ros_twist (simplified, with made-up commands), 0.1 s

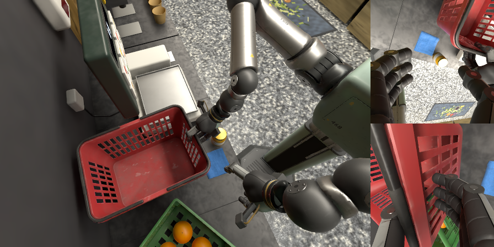R 541 -350 1179, 57 -14 -81, -79 18 -59, 1, tips 0 -10 144, 23 9 146, 0 9 146, -23 9 146. L 551 -118 1322, 1 -35 -94, 6 -94 35, 71, tips 0 50 145, 23 -38 147, 0 -38 147, -23 -38 147. Camera 708 -141 1865, -24 -37 -90, -80 60 -3

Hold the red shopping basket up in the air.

right_twist: {linear: {x: -0.056, y: -0.112, z: 0.009}, angular: {x: -0.02, y: -0.01, z: 0.61}}
right_gripper: {position: 0.001}
right_thumb: {thumb_x: 0.000, thumb_y: 0.000, thumb_z: 0.000}
right_index: {index_x: 0.000, index_y: 0.000, index_z: 0.000}
right_middle: {middle_x: 0.000, middle_y: 0.000, middle_z: 0.000}
right_ring: {ring_x: 0.000, ring_y: 0.000, ring_z: 0.000}
left_twist: {linear: {x: 0.150, y: -0.132, z: -0.081}, angular: {x: -0.38, y: 0.05, z: 0.06}}
left_gripper: {position: 0.059}
left_thumb: {thumb_x: 0.000, thumb_y: -0.021, thumb_z: -0.002}
left_index: {index_x: 0.000, index_y: 0.020, index_z: 0.000}
left_middle: {middle_x: 0.000, middle_y: 0.020, middle_z: 0.000}
left_ring: {ring_x: 0.000, ring_y: 0.020, ring_z: 0.000}
